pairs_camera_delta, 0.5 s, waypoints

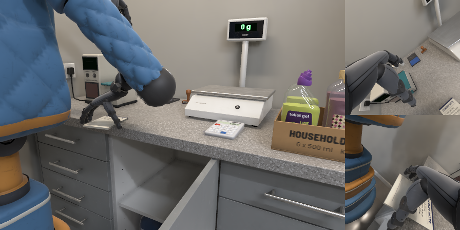R -263 35 879, -7 98 21, -96 -12 27, 96, tips 17 -26 116, 31 119 115, 6 120 116, -19 120 113. L -218 -365 974, -1 97 25, -49 21 -84, 96, tips 17 13 122, 29 -106 123, 6 -107 125, -18 -107 121. Camera 1173, 1 -97 -25

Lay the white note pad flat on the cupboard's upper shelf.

R: position x=+0 y=+25 z=+2 rotation rx=+1.2 ry=-0.7 rz=+1.3 thumb thumb_x=+0 thumb_y=-1 thumb_z=+0 index index_x=+1 index_y=+1 index_z=+0 middle middle_x=+0 middle_y=+0 middle_z=+0 ring ring_x=+0 ring_y=+0 ring_z=+0 | L: position x=+0 y=+0 z=+0
